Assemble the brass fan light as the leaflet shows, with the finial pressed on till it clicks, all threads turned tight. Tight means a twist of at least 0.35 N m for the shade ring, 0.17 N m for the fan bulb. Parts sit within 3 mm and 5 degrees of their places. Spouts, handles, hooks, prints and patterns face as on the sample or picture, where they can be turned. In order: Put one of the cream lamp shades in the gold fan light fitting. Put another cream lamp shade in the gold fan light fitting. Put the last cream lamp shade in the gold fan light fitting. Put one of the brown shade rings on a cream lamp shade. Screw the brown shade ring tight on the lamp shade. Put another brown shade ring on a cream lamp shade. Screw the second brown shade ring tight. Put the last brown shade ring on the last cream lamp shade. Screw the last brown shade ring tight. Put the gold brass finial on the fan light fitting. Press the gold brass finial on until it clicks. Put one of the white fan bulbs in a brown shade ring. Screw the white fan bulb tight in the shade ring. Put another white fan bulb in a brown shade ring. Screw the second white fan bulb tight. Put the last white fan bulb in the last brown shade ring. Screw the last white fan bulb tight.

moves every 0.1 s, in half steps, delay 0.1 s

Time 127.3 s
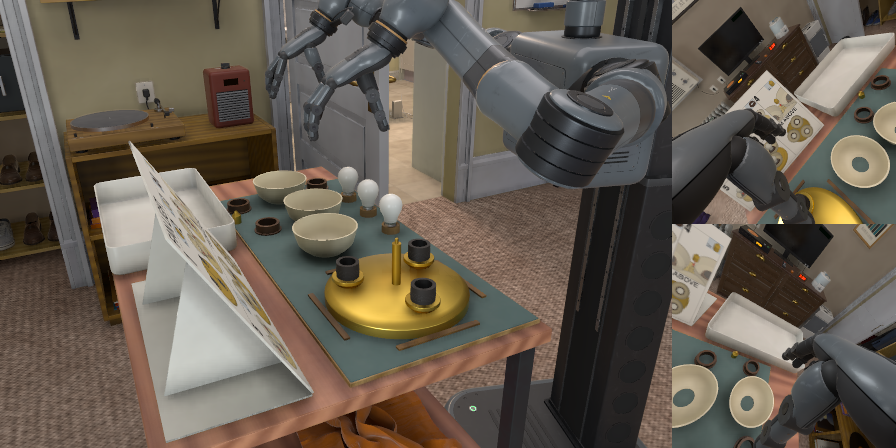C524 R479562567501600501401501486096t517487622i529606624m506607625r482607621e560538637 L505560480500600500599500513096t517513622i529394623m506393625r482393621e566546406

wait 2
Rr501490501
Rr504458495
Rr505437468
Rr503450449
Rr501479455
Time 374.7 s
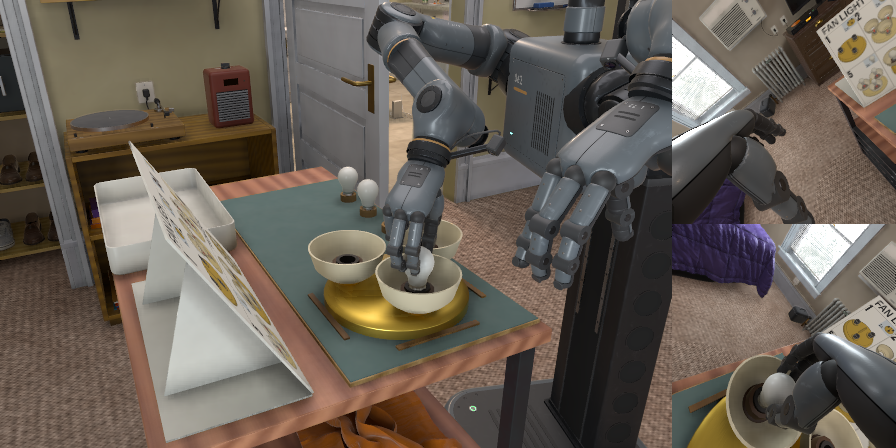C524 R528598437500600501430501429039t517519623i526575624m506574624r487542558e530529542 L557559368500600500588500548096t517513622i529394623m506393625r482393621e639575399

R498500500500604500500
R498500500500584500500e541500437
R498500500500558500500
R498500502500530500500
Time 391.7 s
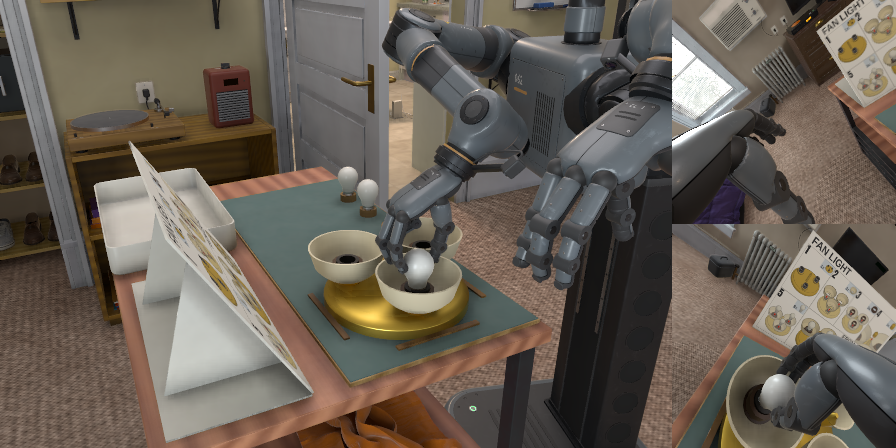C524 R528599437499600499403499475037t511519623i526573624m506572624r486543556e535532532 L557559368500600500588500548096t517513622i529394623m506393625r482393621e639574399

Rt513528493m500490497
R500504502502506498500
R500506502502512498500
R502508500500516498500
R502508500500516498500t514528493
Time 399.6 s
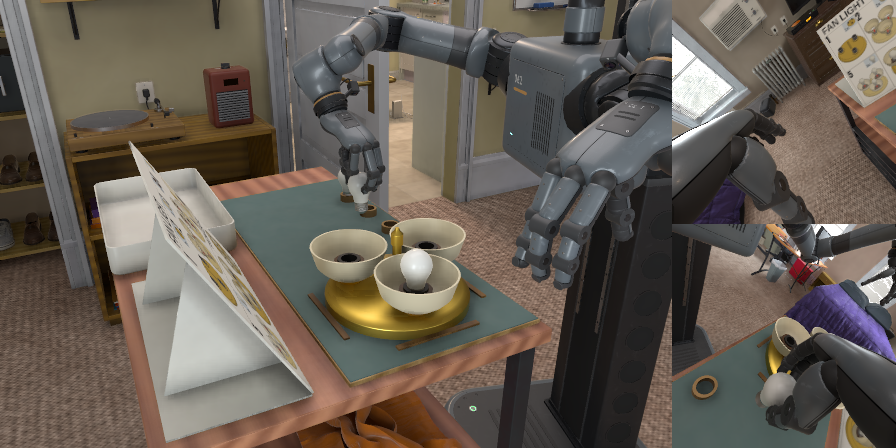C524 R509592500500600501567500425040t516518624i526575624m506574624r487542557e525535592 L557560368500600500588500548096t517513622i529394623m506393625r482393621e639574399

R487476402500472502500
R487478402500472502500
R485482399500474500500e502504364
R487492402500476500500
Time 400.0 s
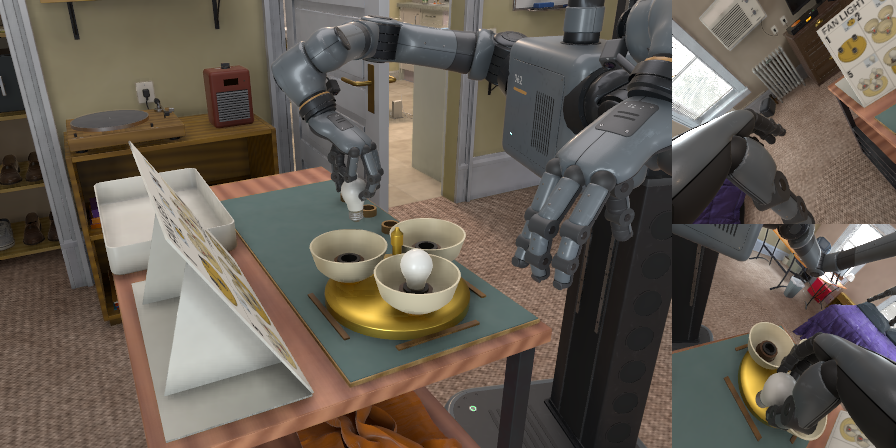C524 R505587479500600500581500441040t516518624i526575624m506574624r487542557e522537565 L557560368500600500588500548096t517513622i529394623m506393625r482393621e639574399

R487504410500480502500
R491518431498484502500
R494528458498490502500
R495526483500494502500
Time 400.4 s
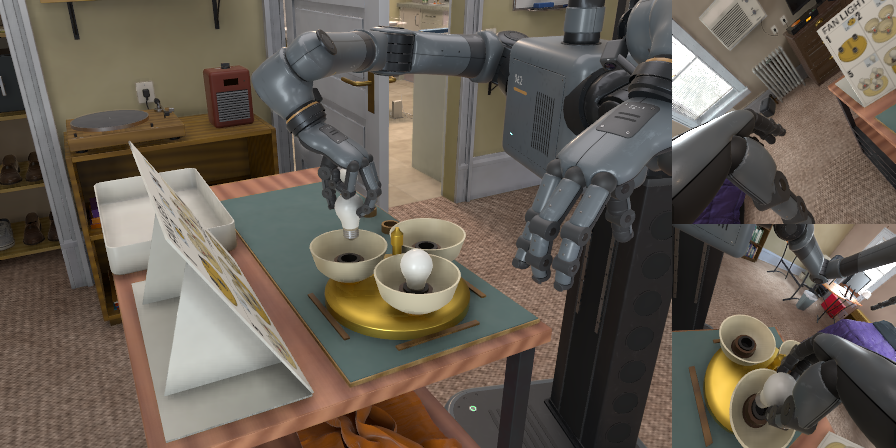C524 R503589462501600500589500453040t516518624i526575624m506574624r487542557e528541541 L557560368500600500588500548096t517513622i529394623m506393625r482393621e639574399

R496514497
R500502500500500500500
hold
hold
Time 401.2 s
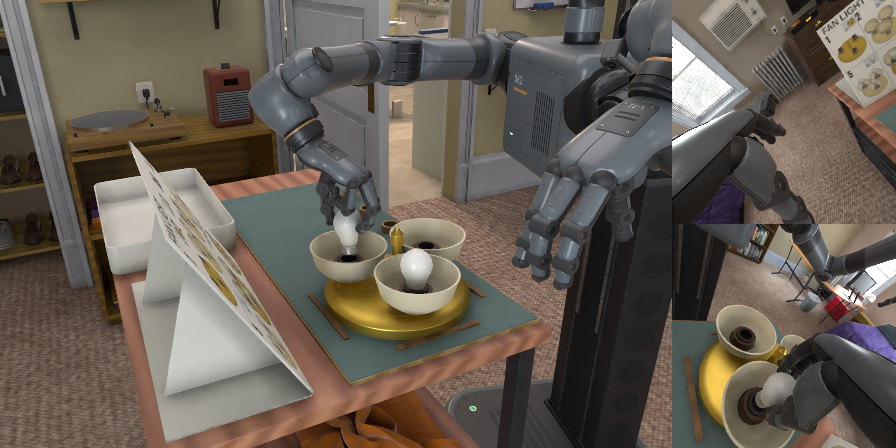C524 R502594460500600500589500455040t516518624i526575624m506574624r487542557e529544539 L557560368500600500588500548096t517513622i529394623m506393625r482393621e639574399

R500520498
R500520500
R500512502
hold
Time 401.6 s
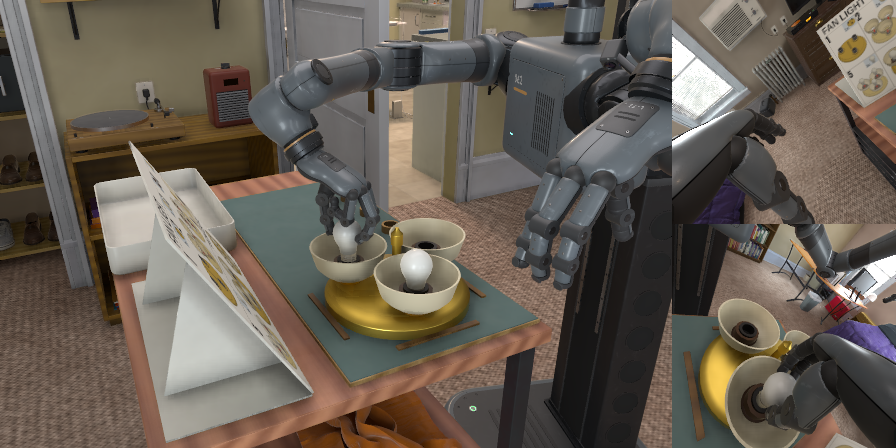C524 R502597460500600500589500455040t517518624i526575624m506574624r487542557e529545538 L557559368500600500588500548096t517513622i529394623m506393625r482393621e639574399

hold
R500506500
hold
Re498518502
Re495532503
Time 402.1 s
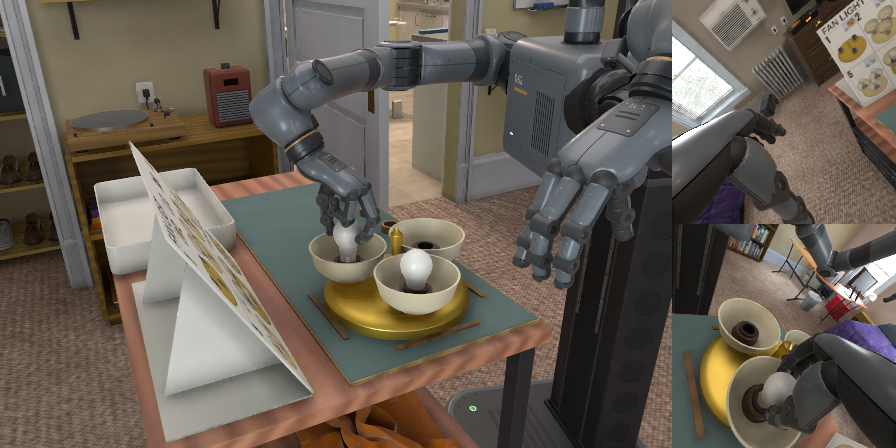C524 R502597460500600500589500455040t517518624i526575624m506574624r487542557e529546539 L557560368500600500588500548096t517513622i529394623m506393625r482393621e639574399

Re499534506
R500504502500510500500e490528520 Le500500500
R502504502500524500500
R502504502500554500500
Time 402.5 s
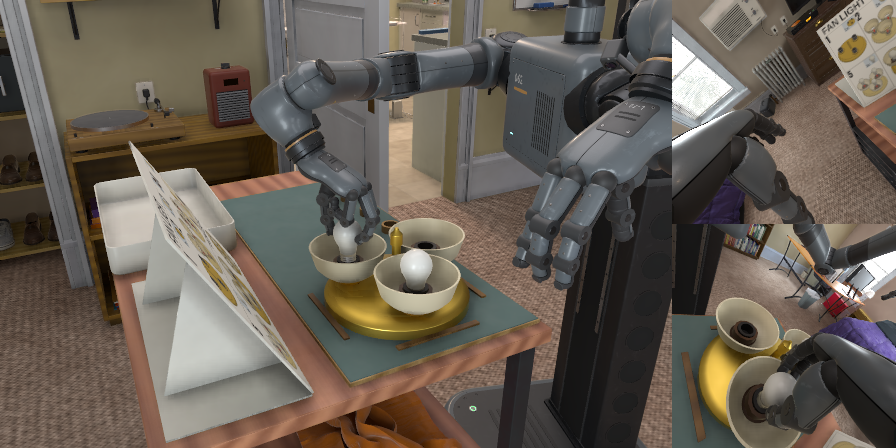C524 R502597460499600500585501448040t516518624i526575624m506574624r487542557e527552543 L557560368500600500588500548096t517513622i529394623m506393625r482393621e639574399

R499504504500586498500
R499504504498604498500
R499504504498606500500
R499502504498600500500
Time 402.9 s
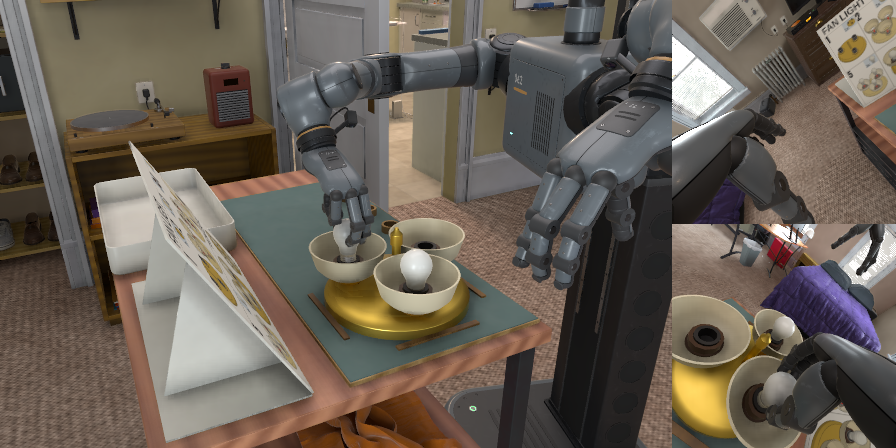C524 R502598460499600501533502406040t517518624i526575624m506575624r487542557e521553565 L557559368500600500588500548096t517513622i529394623m506393625r482393621e639574399

R500502502496594497500
R500502502496590499500
R499502504498590500500e501468516
R499500504498592500500
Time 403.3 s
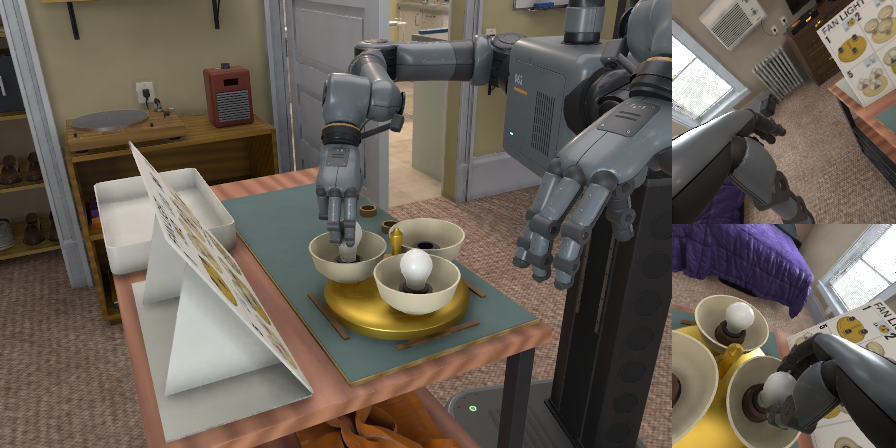C524 R502598460500600501467501406040t517518624i526576624m506575624r487542557e521547573 L557560368500600500588500548096t517513622i529394623m506393625r482393621e639574399

R498500502500598500500
R498500502500604500500
R498500502498608500500
R498500502498610500500e511494421
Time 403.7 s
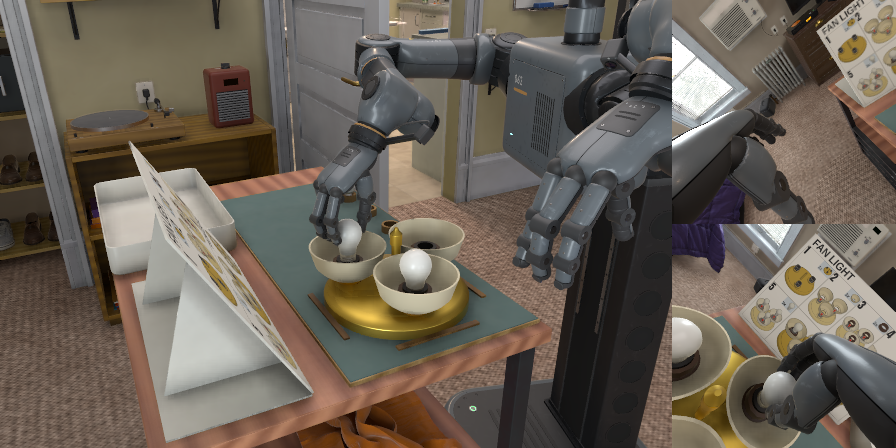C524 R502598461501600500411501454040t517518624i526576624m506574624r487542557e521546564 L557559368500600500588500548096t517513622i529394623m506393625r482393621e639574399

R498500502500610500500
R500500502502608500500e527486403
R502500502502608500500e540454400
R502502502502608500500e555432397
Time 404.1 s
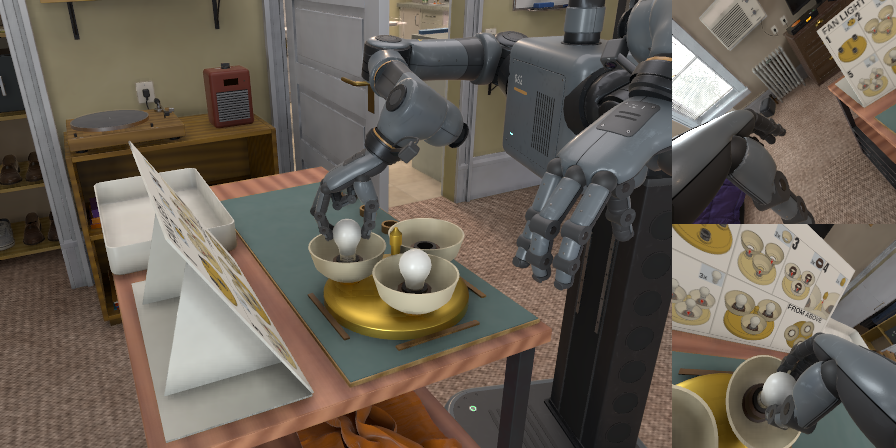C524 R502598461501600500405501532040t517518624i526575624m506574624r487542557e527541544 L557560368500600500588500548096t517513622i529394623m506393625r482393621e639574399

R502500502500590502500e555442415
R502500502500562502500e545464437
R500500502500534500500
hold
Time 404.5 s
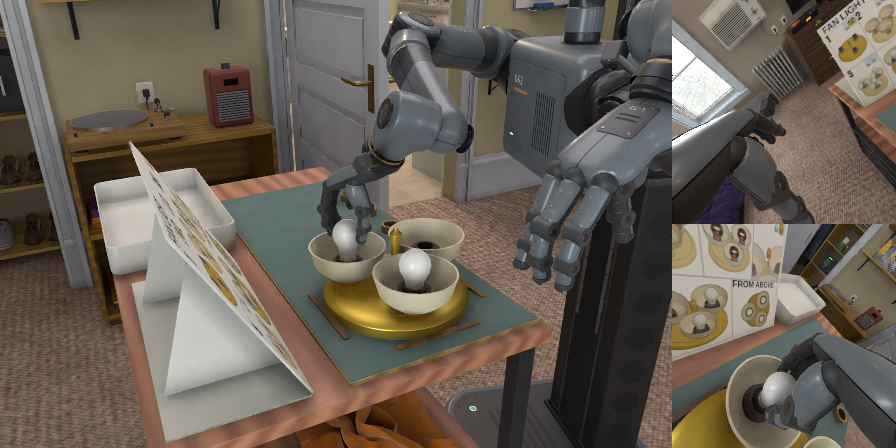C524 R502598461500600500432500574040t517518624i526575624m506574624r487542557e536533530 L557560368500600500588500548096t517513622i529394623m506393625r482393621e639574399

R502500502500502500500
Re502494498
hold
hold
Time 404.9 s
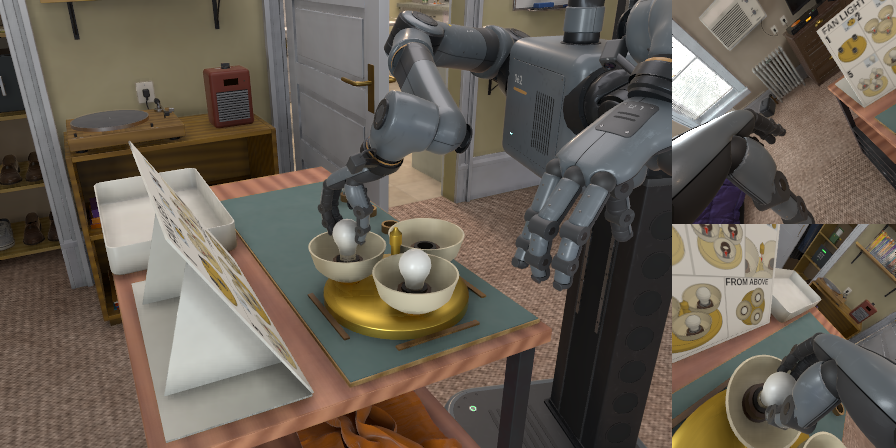C524 R502598461500600500433500575040t517518624i526575624m506574624r487542557e537533530 L557560368500600500588500548096t517513622i529394623m506393625r482393621e639574399

R500496500t501517496i499491499m500493498r500501499
R500494498500498500500t500508499i500496500m500497499r500501500
Rt500499500i500500499m500501500r500499500
R500496500500496502500i500501500r500499501
R500496500500492502500t500498500i500501500m500501500
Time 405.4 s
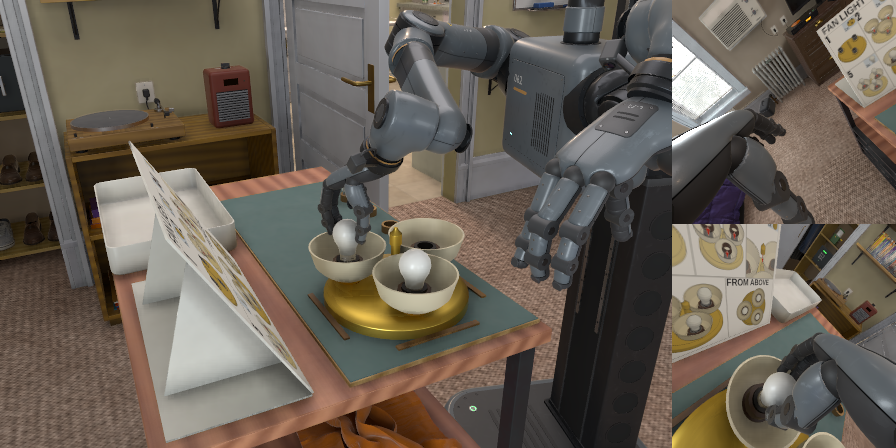C524 R502597461500600500433500574043t517517624i526577624m506576624r487542557e537532530 L556560368500600500588500548096t517513622i529394623m506393625r482393621e639574399

R502498500500484500500t500498500i500502500m500502500
R500500500500460500500t500496500i500503500m500503500
R500500500500436500500i500504500m500504500r500499504
R500500502500416500500i500502500r500499505e470470568
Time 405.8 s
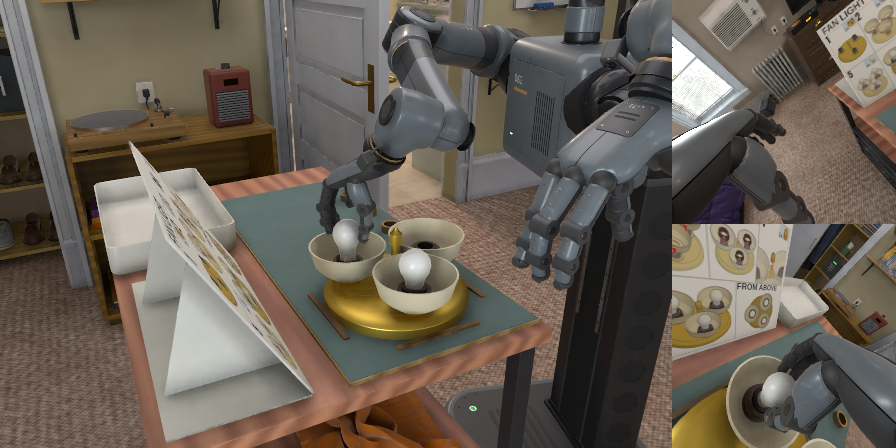C524 R502597460500600500418500558049t517514624i527580625m506579624r487542557e533529536 L557560368500600500588500548096t517513622i529394623m506393625r482393621e639574399

R502500502500404500500r500499506
R502500502500400500500r500499505
R502500500500398500500r500500504e473492588
R500500500498398500500
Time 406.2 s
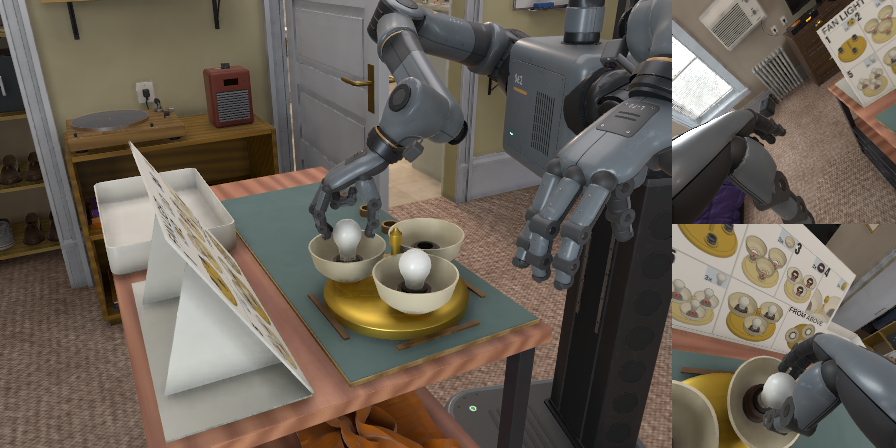C524 R503597461500600501400500491052t517512624i527581625m506581624r487540565e527525554 L557560368500600500588500548096t517513622i529394623m506393625r482393621e639574399

R500500502498400500500e482506582
R500500502500400500500r500500501
R500500500500400500500e494506554
R498500500498410500500e500496533
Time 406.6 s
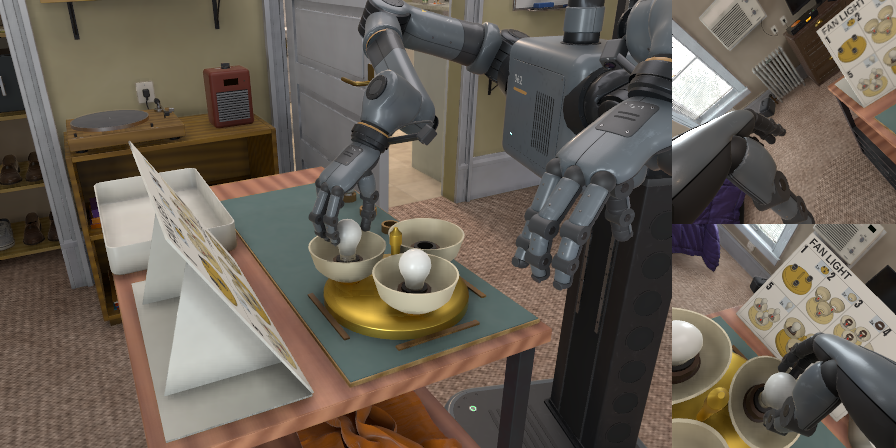C524 R503598461499600501433501426052t517512624i527581625m506581624r487541567e524527568 L557560368500600500588500548096t517513622i529394623m506393625r482393621e639574399

R496498499498422500500
R496496499498428500500
R500498498500426498500e483566505
R500500500500424500500e478604496
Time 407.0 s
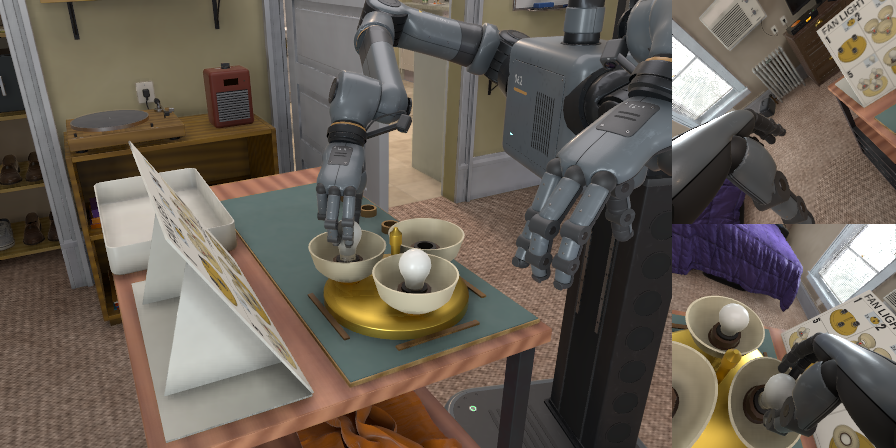C524 R503597461499600500485500401052t517512624i527581625m506581624r487541567e523533570 L557560368500600500588500548096t517513622i529394623m506393625r482393621e639574399

R498502502500418500500e487606475
R498502502502410500500
R500500500502402500500
R500500498500398502500
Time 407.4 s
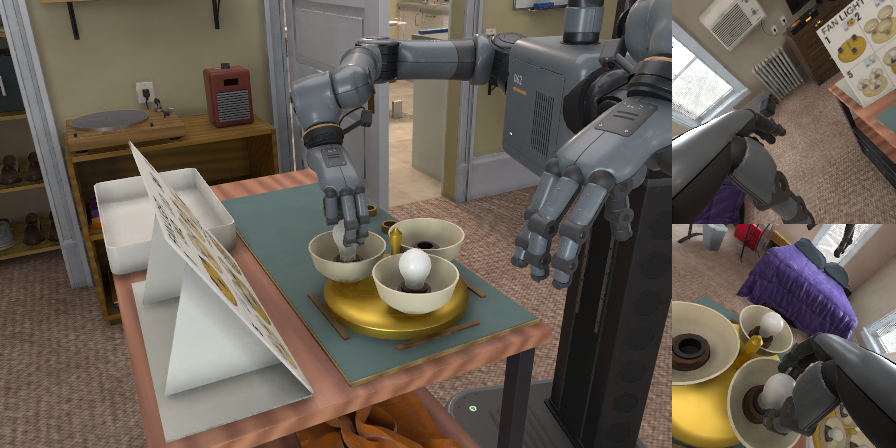C524 R503597461500600500546500411052t517512624i527581625m506581624r487541567e522550560 L556559369500600500588500548096t517513622i529394623m506393625r482393621e639574399

R500500500500410500500e530496390
R502500500502432500500
R502498500502460502500
R500500502502484502500
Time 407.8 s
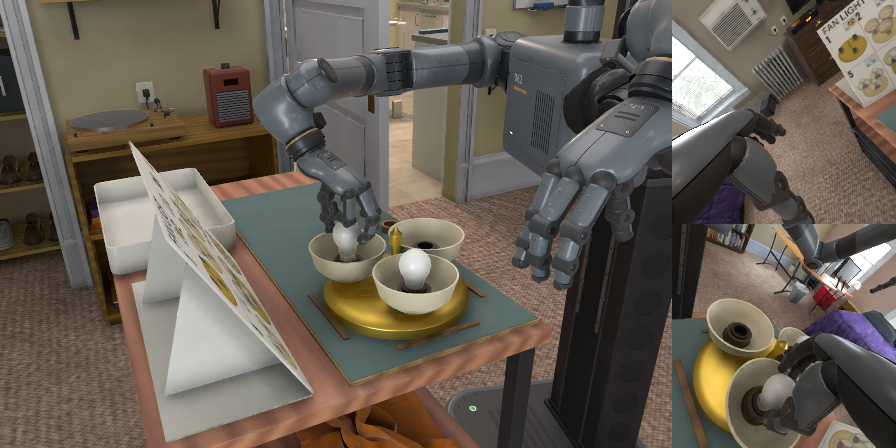C524 R503597460501600500587499452052t517512624i527581625m506581624r487541567e527549542 L557560368500600500588500548096t517513622i529394623m506393625r482393621e639574399

hold
hold
hold
R500498498t500506500i499494500m500495500
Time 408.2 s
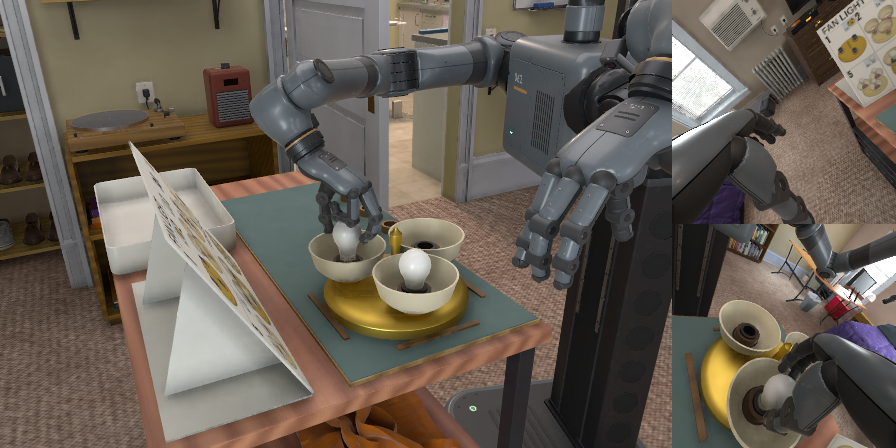C524 R503597461500600500589500455052t517512624i527581625m506581624r487541567e528549541 L557560368500600500588500548096t517513622i529394623m506393625r482393621e639574399

R498498498500504500500t500511500i499489500m500489500
R498500500500508500500t500512500i499488500m500488500
R498500502500512500500t500501500i500501500m500501500
R498500502500528502500t500508498i500500499m500501498r500500498
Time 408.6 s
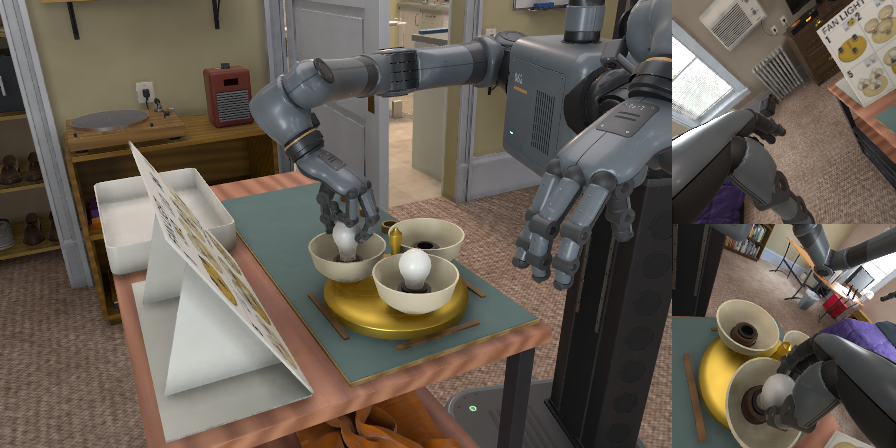C524 R503597460500600500587500451041t517516624i526574625m506573625r487541567e527549542 L557560368500600500588500548096t517513622i529394623m506393625r482393621e639574399

R498502500500550502500t501515497i500496499m500497498r500500497e472496570
R500500502498574500500t501517497i499492499m500493498r500500497
R502500500498592500500t501518496i499489498m500491498r500500497
R502500500498598500500i499488498m500490498r500500497e486460591
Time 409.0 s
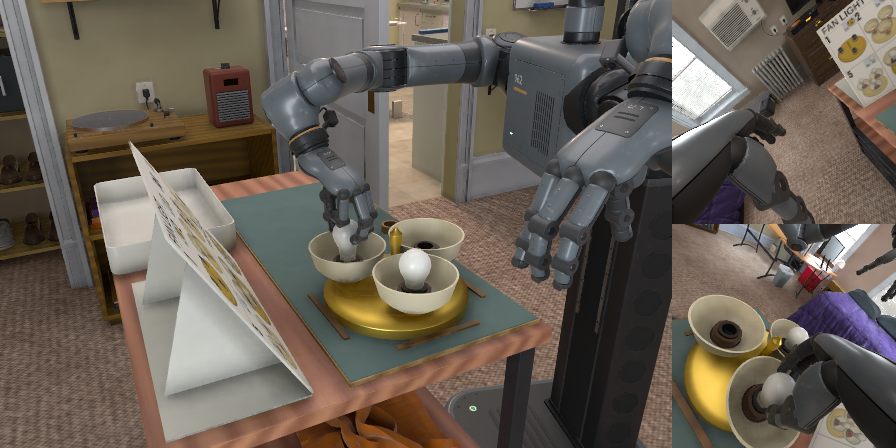C524 R502597461499600500559501419040t517519623i526576625m506575624r487541564e522547561 L557560368500600500588500548096t517513622i529394623m506393625r482393621e639574399

R502500498498594500500r500500497e499432567
R502500498498586498500m500491498r500500497
R500500500498578498500e515422519
R500500500500574500500i499490498m500492498r500501497
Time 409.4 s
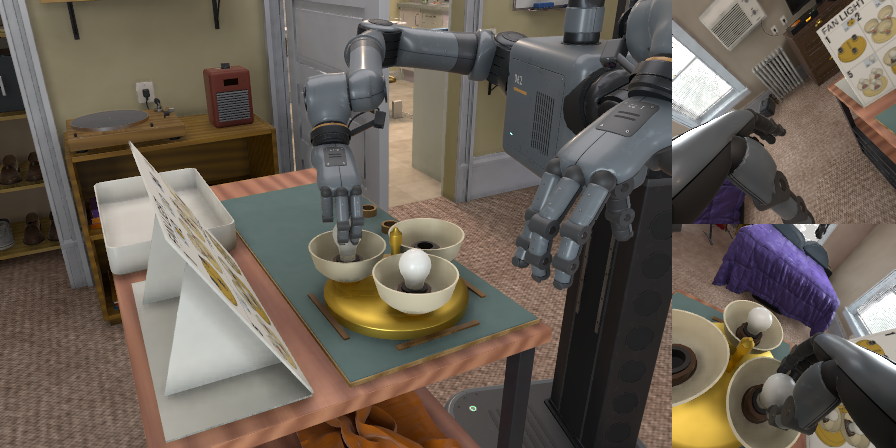C524 R502598461500600500496500400039t516518623i526574624m506574624r487541560e523532571 L557560368500600500588500548096t517513622i529394623m506393625r482393621e639574399

R502500500500574500500e519436487
R502500500500576500500
R502502498500578500500t503518497r500501499
R500502498500588500500
